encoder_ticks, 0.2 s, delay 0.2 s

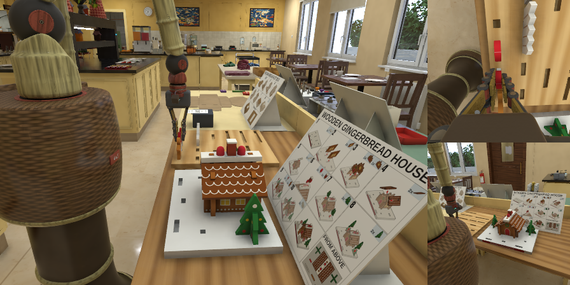R joints -44 16 48 103 1 12 -56, 329 294 82, 0 0 -100, 99 16 0, 11. Torso joints 350. Base. Camera 594 -718 445, -12 93 -35, 99 13 1
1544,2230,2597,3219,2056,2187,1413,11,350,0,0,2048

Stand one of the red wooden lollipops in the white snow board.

1546,2183,2577,3251,2055,2224,1412,0,350,0,0,2048
